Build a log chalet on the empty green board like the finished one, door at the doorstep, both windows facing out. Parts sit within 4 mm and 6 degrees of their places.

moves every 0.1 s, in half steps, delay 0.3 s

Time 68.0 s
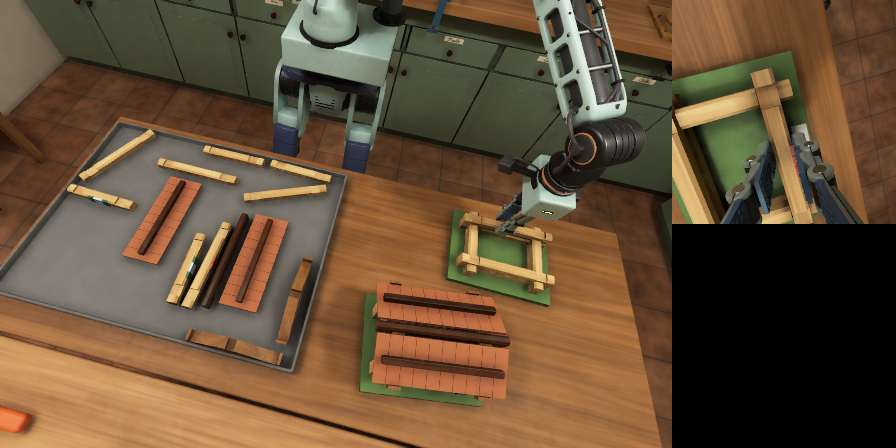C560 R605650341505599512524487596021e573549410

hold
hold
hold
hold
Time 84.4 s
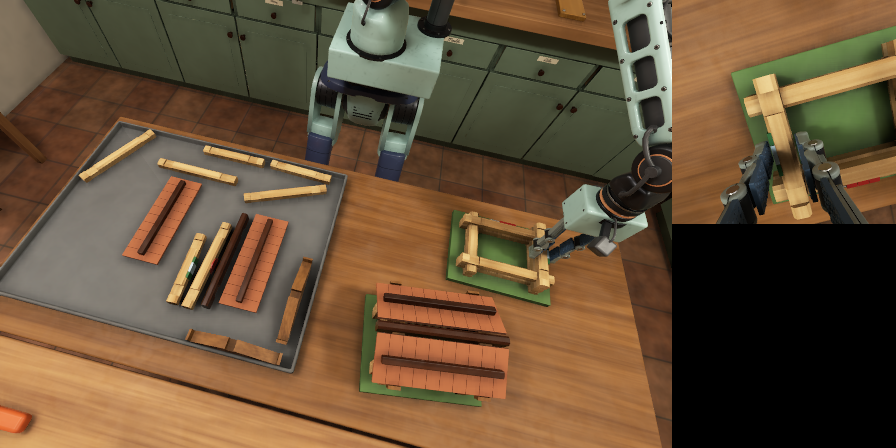C560 R622650324500600500403500526028e591539396

R408454498500498500500
R381468495
R370484495e449458503
R368494497
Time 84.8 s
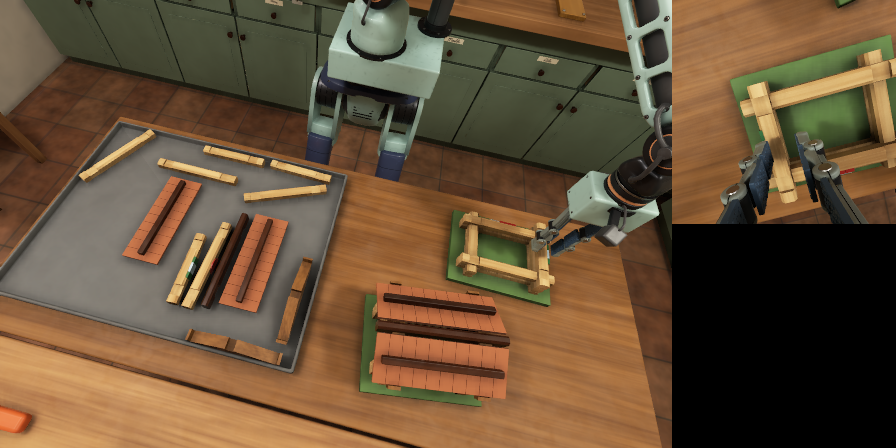C560 R616640324500600499403500526028e587532399

R369498499
R368498497499498502500
R366500496
R368502497502498501500
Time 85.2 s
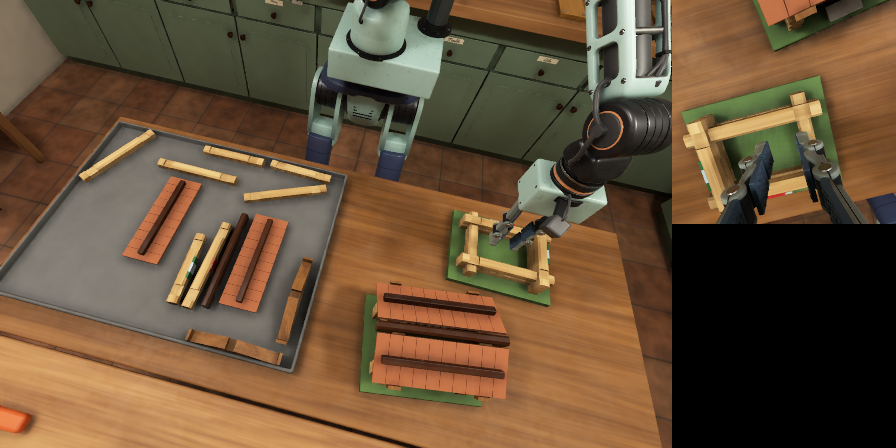C560 R590635324501600499403501525028e575522400

R368500497502498501500
R370500497e454494486
R370500497499498502500
R370500497
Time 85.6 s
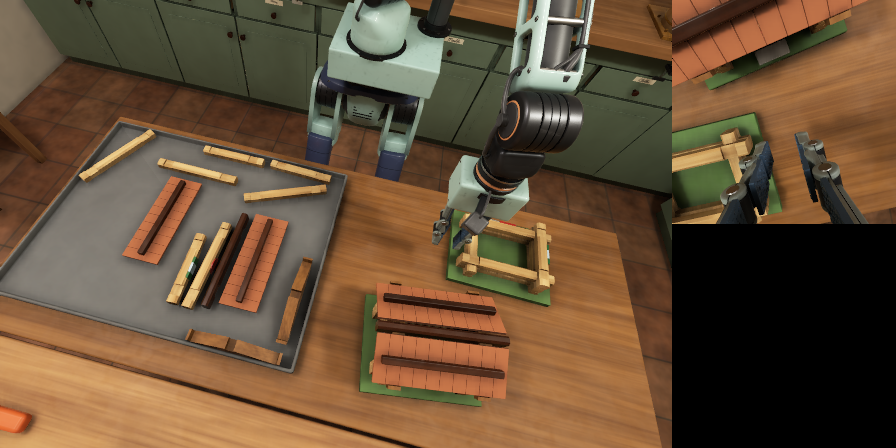C560 R561635323501600499403501523028e562517398

R366500496
R368500497499498502500
R368500497
R370500497
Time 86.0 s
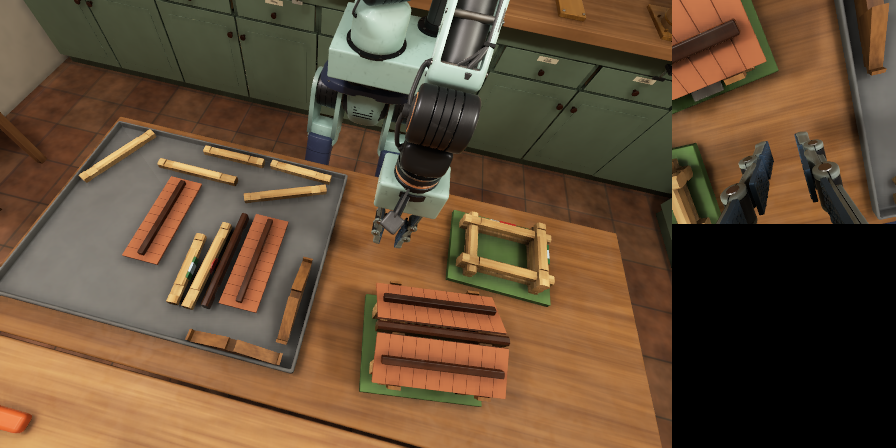C560 R533635323500600499402501522028e551516394

R370500497502498501500
R368500497e441528474
R368500497499498502500e441530476
R370502497e434534478
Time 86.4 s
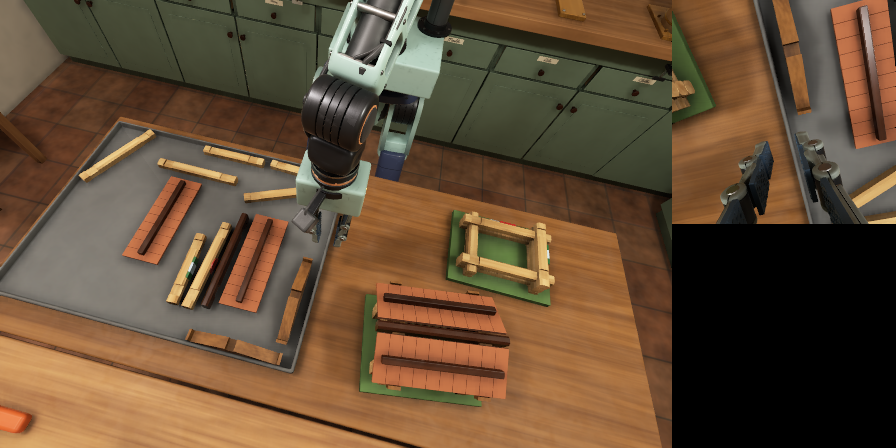C560 R504635323500600499402500521028e538519390

R368502497e426538479
R370508497500498500500e424546480
R379516497e426552481
R389526497e429558484
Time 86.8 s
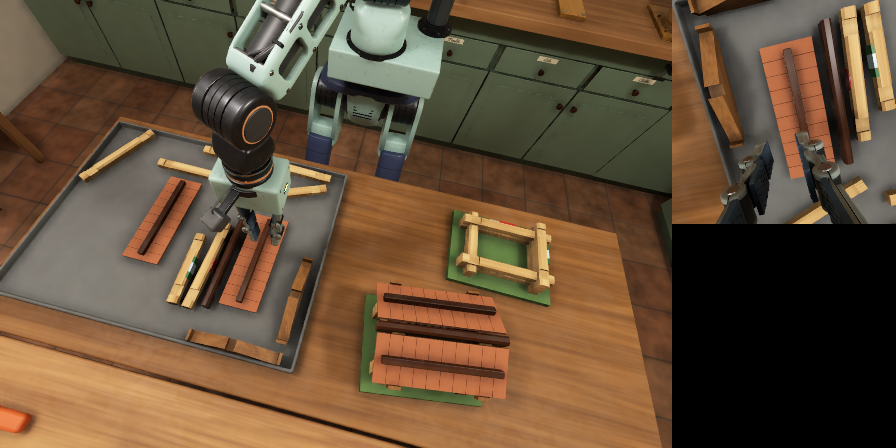C560 R476635323500600500402500520028e523525385

R408538498e439558486
R432548498
R460550499
R481546499
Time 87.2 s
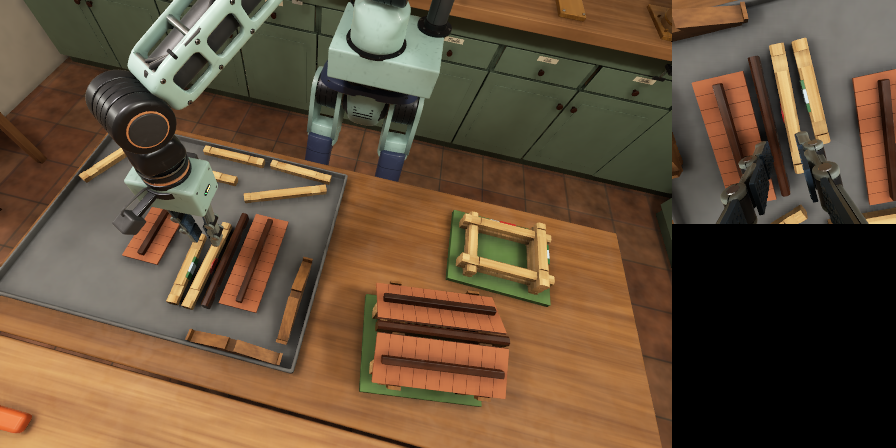C560 R449638322500600501402500519028e507537380

R494536500
R498524499
hold
R501502498
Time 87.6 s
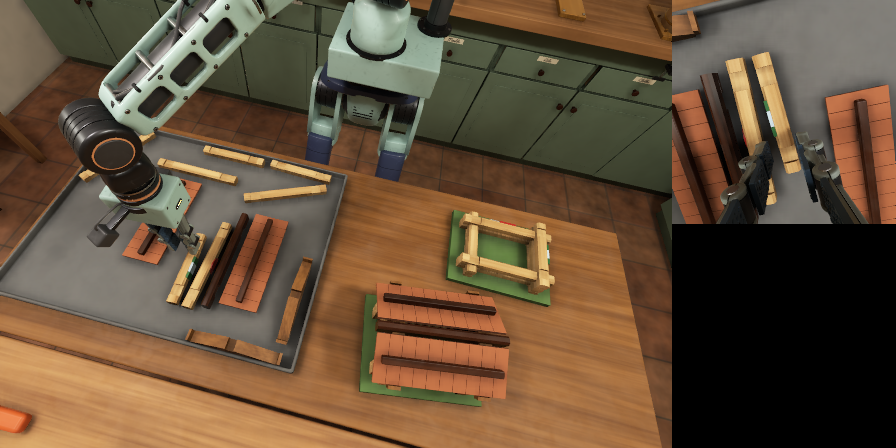C560 R439649322500600500402500519028e498547378

hold
hold
hold
hold
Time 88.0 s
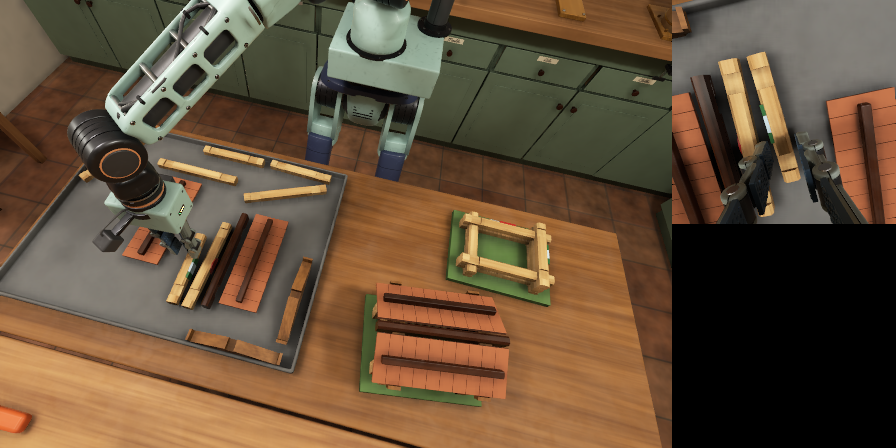C560 R439652322500600500402500519028e498549378

hold
R502498501
hold
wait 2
R500514500
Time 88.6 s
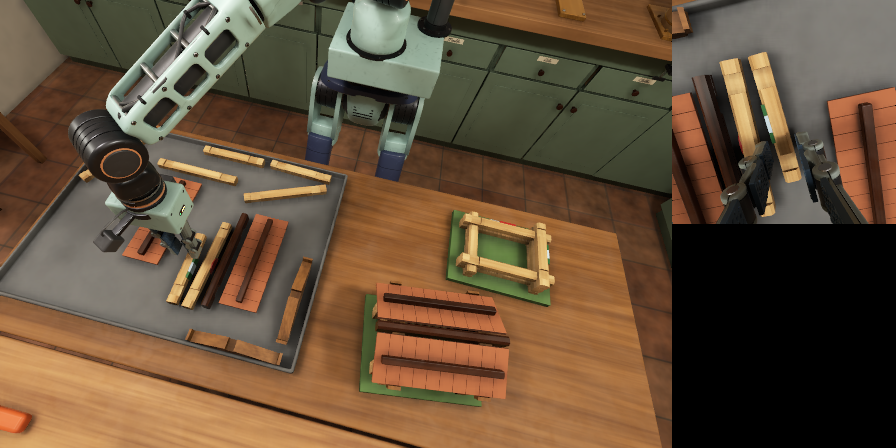C560 R439652322500600500402500519028e498548378

R503524499499498502500
R503528499
R503522499500500500500
R500524500
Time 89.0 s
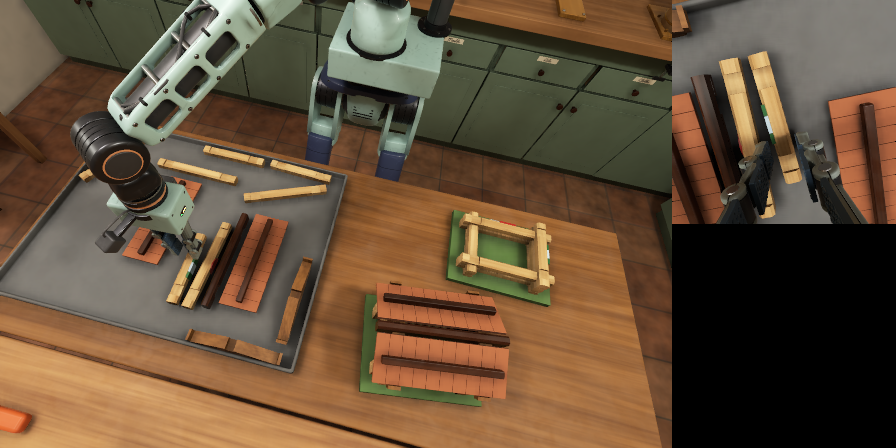C560 R439653322500600500402500519028e498549378

R498524499
R500516500
hold
hold
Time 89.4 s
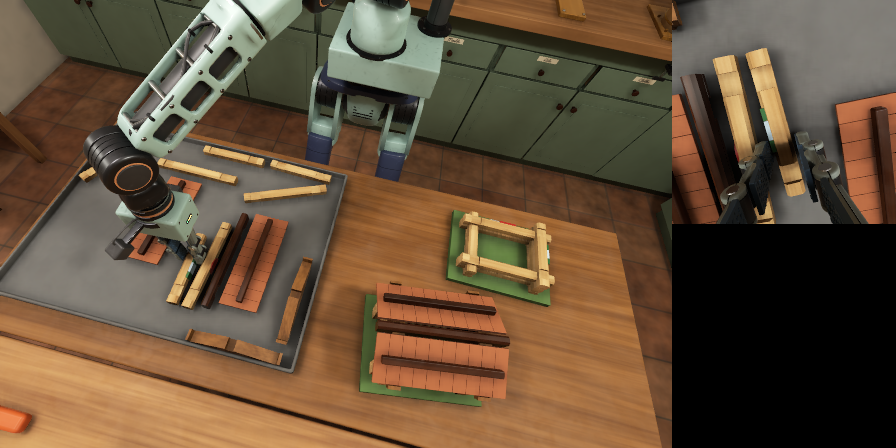C560 R439659322500600500402500518028e498551377

hold
hold
R500502500
hold
hold
R500502500500500500472
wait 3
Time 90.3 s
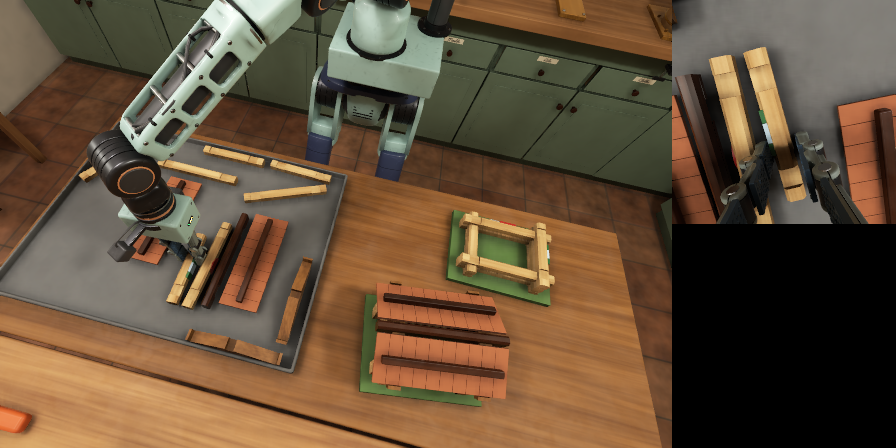C560 R439660322500600500402500518027e497552376

hold
hold
R500488500
R500470500
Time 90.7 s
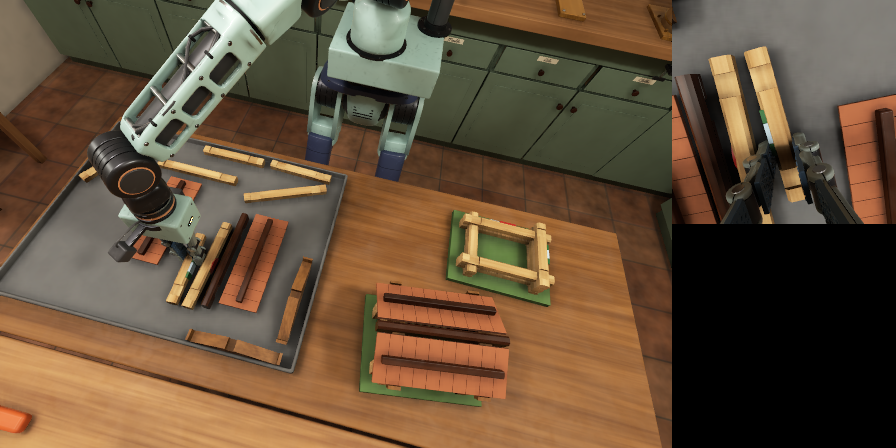C560 R439660322500600500402500518020e497552376

R504446501500498500500
R510424502500494500500
R534414501500482500500
R568414502500466500500
R595432506502452501500
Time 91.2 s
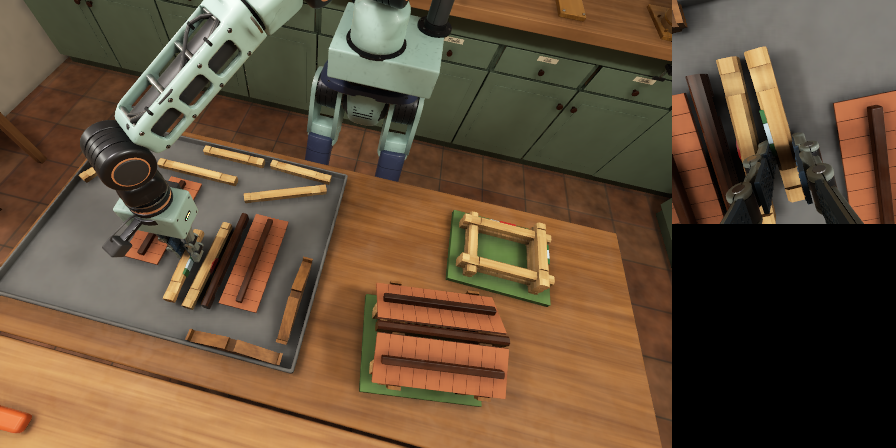C560 R440654322499600500402500518020e498549378

R612454506502442501500e567432527
R614476505503438499500e561446525
R610490505503438499500
R604496505501438498500
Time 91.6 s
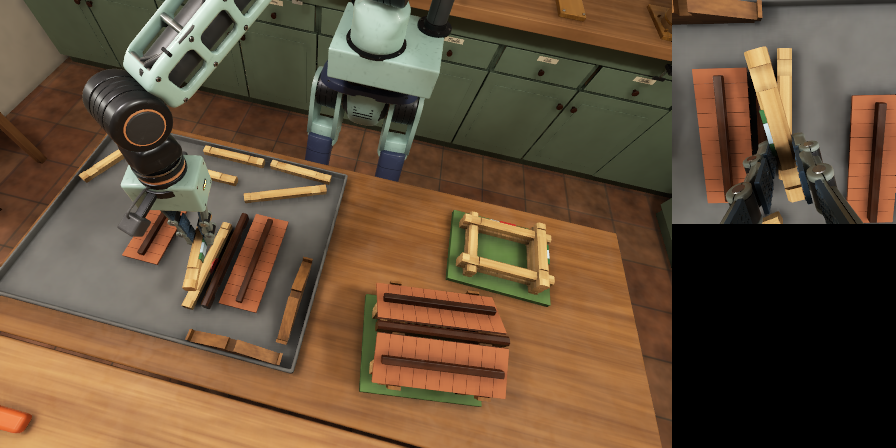C560 R452637323499600499400499494020e508533383

R600500503501438498500
R595500504501438498500
R591500504500438500500
R588498505500438500500
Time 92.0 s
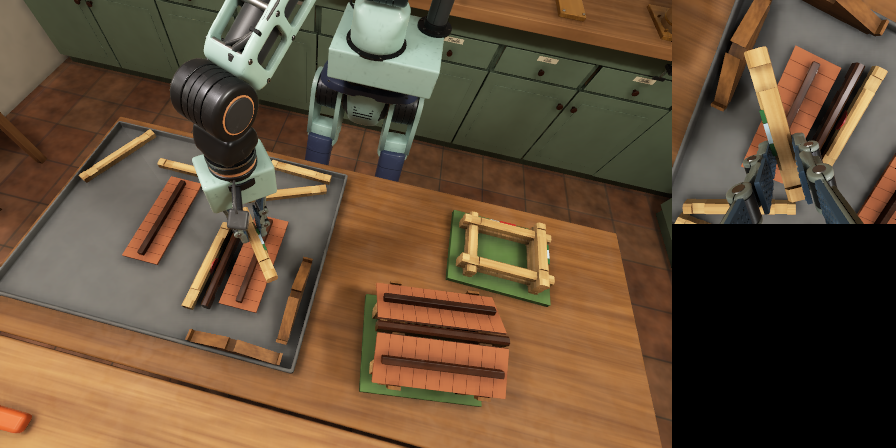C560 R476633324499600499413499450020e519522389

R589498503501438498500
R587500503503438499500
R587500503500438500500
R587500505500440500500
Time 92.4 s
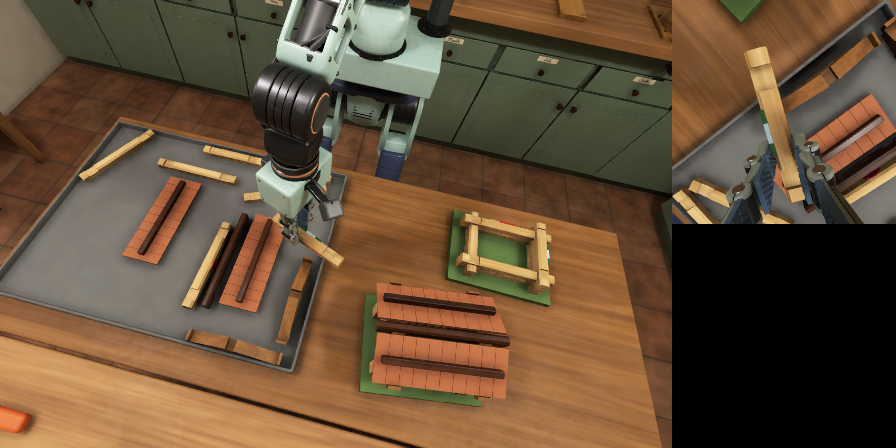C560 R496633324499600499446499416020e525516394

R588500505501440498500
R589500503501438498500e525494508
R589498503500438500500
R591500504500438500500
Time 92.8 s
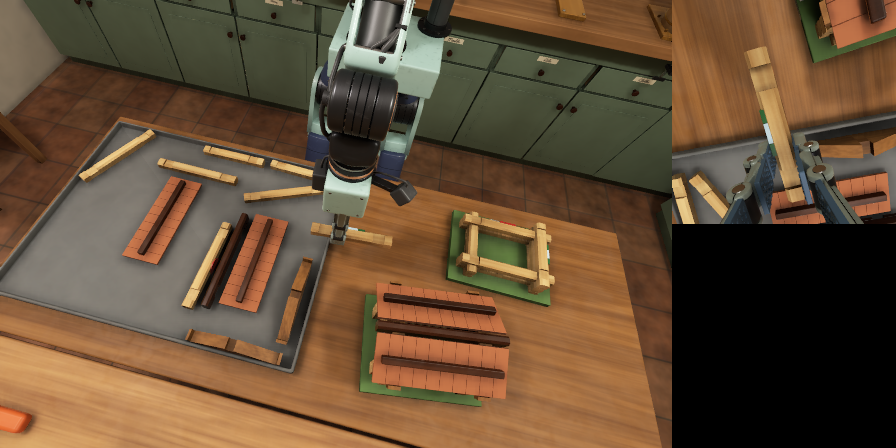C560 R515633325499600500489500401020e530514396

R593500505501438498500
R595500506501438498500
R599500505500438500500
R605502506498438499500
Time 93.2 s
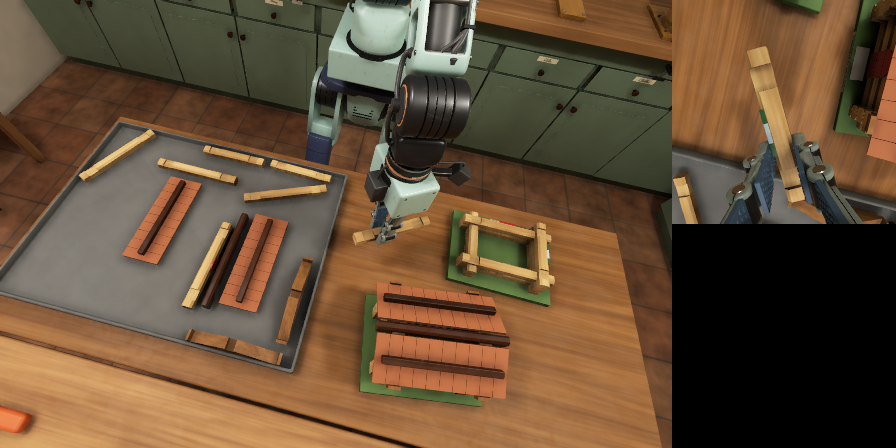C560 R535633326499600500536500407020e535513398

R613504504498440499500
R613508504500442500500
R606514504500450500500
R593522505501460498500
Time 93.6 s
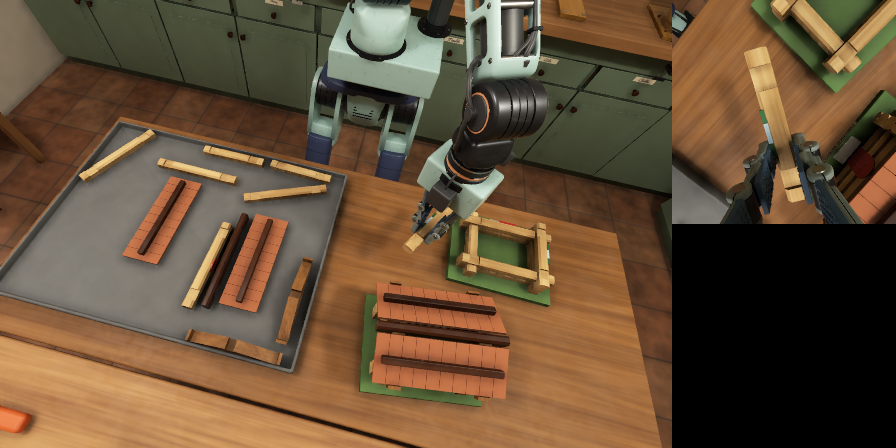C560 R556633326500600500574500433020e540513397

R574530504499470497500e534522479
R553536502499478497500
R527538502
R511532500
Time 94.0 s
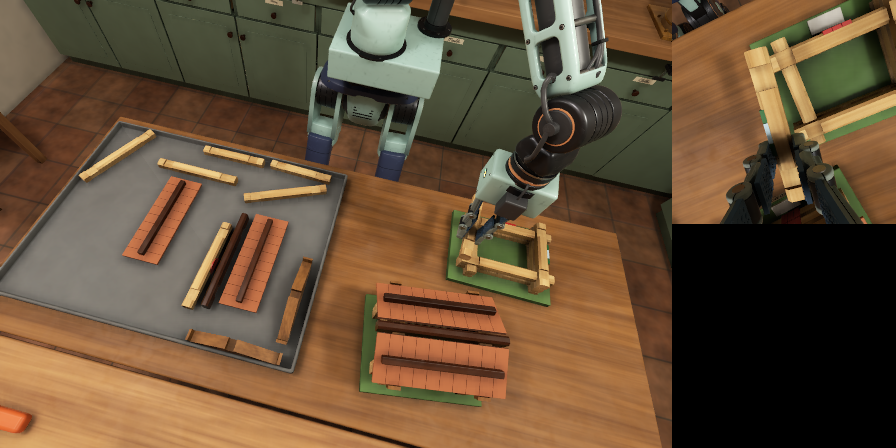C560 R579636327499600500594501465020e547518392

R502520501
R500508500500500500500
hold
R500500500
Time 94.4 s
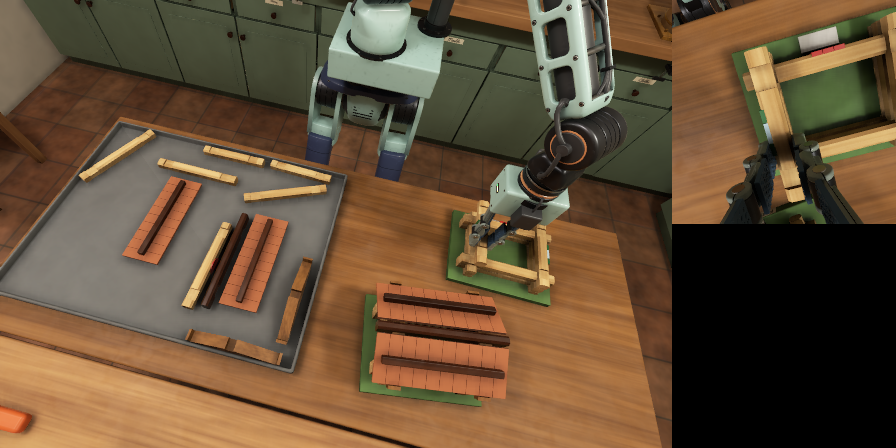C560 R586644327500600500597500474020e551522389

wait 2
R499510502
R499520502
R500520500
R500514500
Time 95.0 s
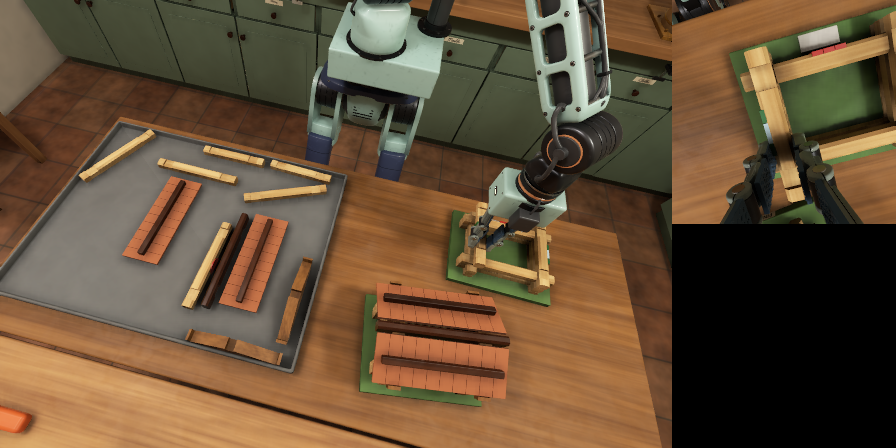C560 R587645327500600500597500474020e551522388

R500510500
R500510500
R500506500
hold
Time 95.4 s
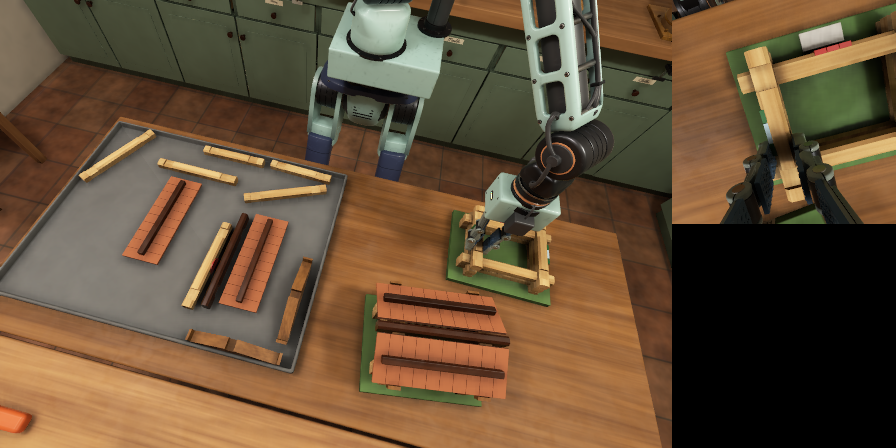C560 R587649328500600500597500474020e552524387

hold
hold
hold
R500500500502500501510
R500500500500500500508
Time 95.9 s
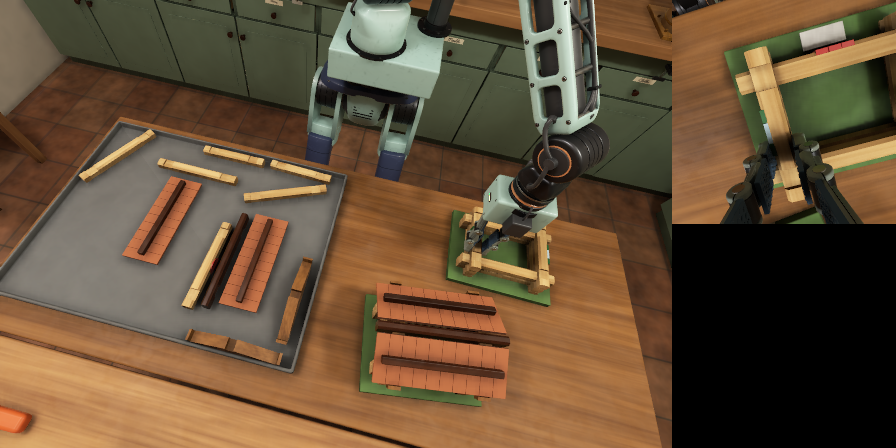C560 R587650328500600500597500474020e552524386

hold
hold
R500490500
R500470500
R488448504500502500500
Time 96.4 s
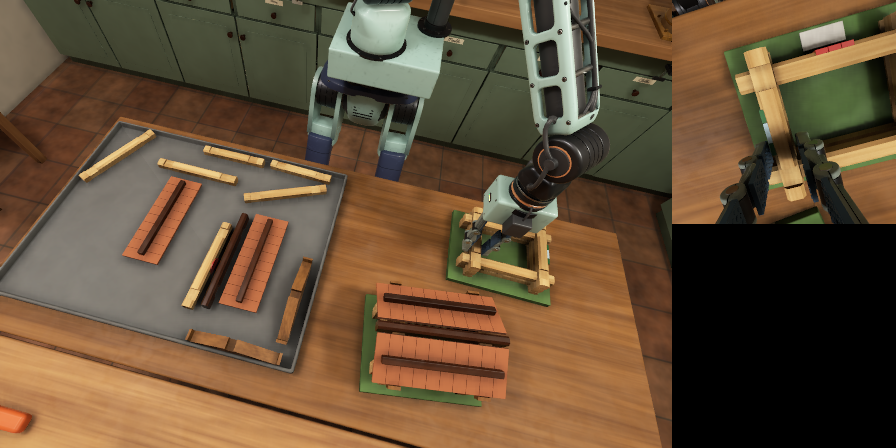C560 R587650328500600500597500474028e552524386

R470436510500506500500
R440442521502512501500
R407456532502522501500
R386474538500530500500
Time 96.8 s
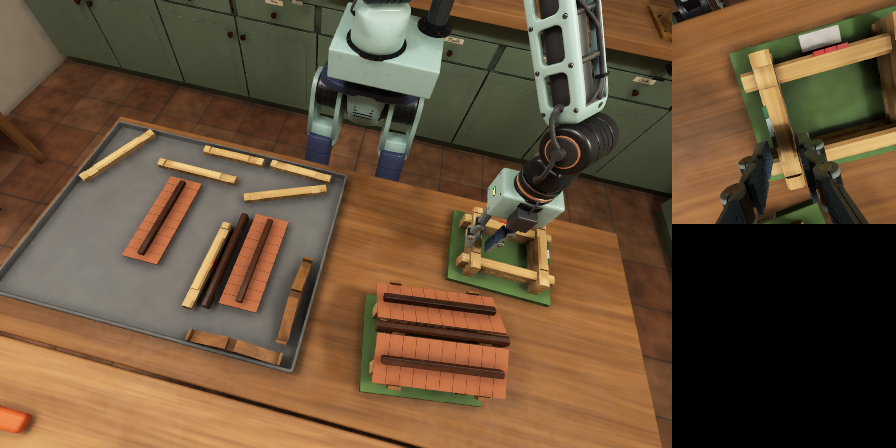C560 R586644328500600500597500474028e550521389

R376486541500536500500
R375494543502540501500
R375500543502544501500e470476542
R375502543502544501500
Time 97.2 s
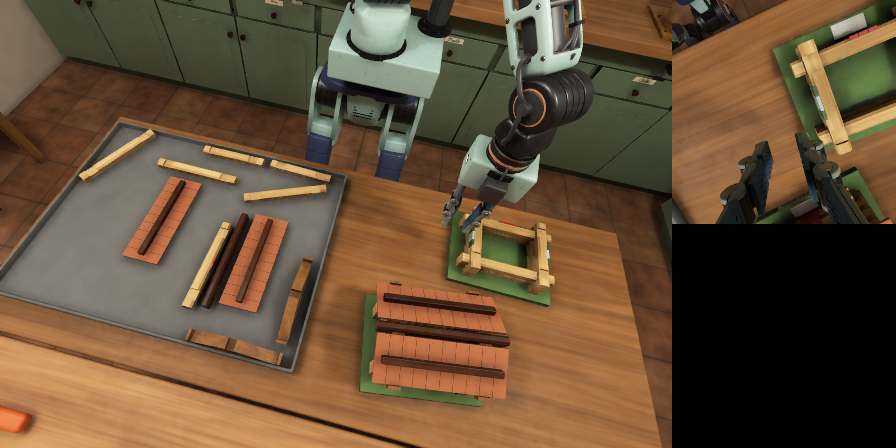C560 R568634334500600499591500459028e541511400

R378500541502546501500
R376500541501546503500
R376500541501546503500
R377502543502544501500
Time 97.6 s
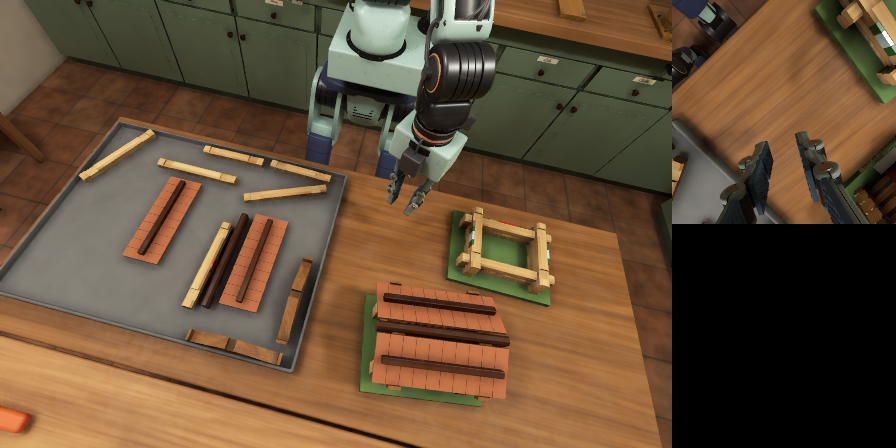C560 R541634344501600500574499433028e534505409

R378506541500542500500
R380514540499538502500
R390524538501532503500
R410538531502524501500
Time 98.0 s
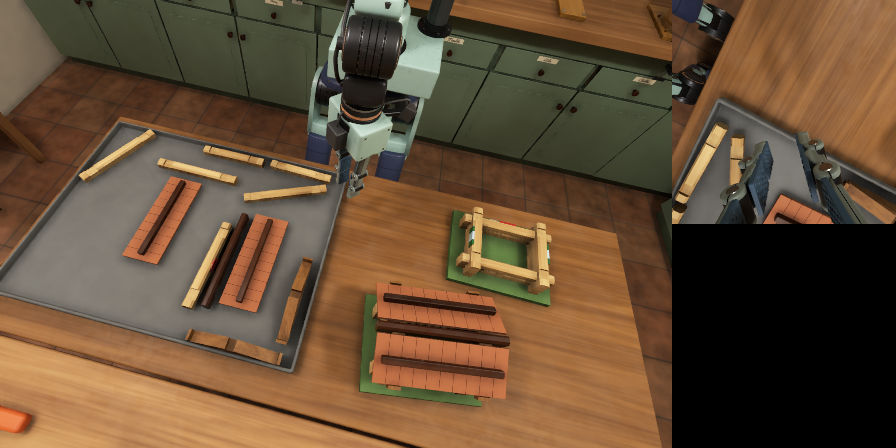C560 R514634353501600500547500412028e527503415

R428550523501518503500
R453554516501512503500e476524464
R475552507499506502500e482522465
R490542503
